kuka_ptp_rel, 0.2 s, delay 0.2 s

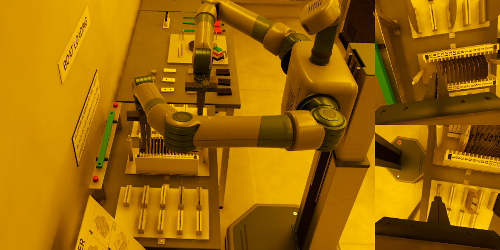R joints 101 46 -109 135 88 -77 -2, 435 -200 104, 0 0 -100, 100 0 0, 0. L joints 94 13 -101 84 95 -81 -20, 643 -2 103, 0 0 -100, -100 0 0, 4. Torso joints 681. Base. Camera 476 1219 1191, 1 -77 -63, -100 -2 2

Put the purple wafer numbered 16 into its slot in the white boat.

R: PTP_REL {A1 3.68, A2 -1.17, A3 2.42, A4 -2.56, A5 5.84, A6 -1.99, A7 -1.89}
L: PTP_REL {A1 1.70, A2 0.86, A3 1.11, A4 1.32, A5 1.29, A6 -1.59, A7 0.39}
L: GRIP(7.0)
SET_torso({t1 1.0})
